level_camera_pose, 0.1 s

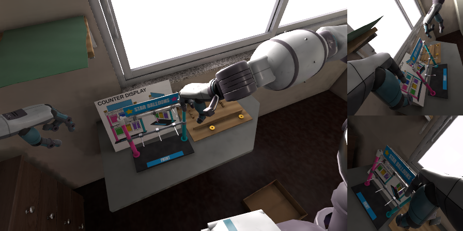R 42 508 430, -3 100 6, -69 -6 72, 36, tips 21 18 153, 22 94 155, 8 54 93. L -375 446 305, 11 98 18, -54 21 -82, 20, tips 22 -30 153, 23 -86 155, 8 -54 93. Base. Camera 865, -4 77 64, 100 5 0
R510627358497600506431494572036t500500500i500500500m500500500 L406611326511598518446521418020t500500500i500500500m500500500 B500500500

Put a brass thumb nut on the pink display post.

R519639361497600503421496562026t500509500i500495500 L406612326511598518446521418020
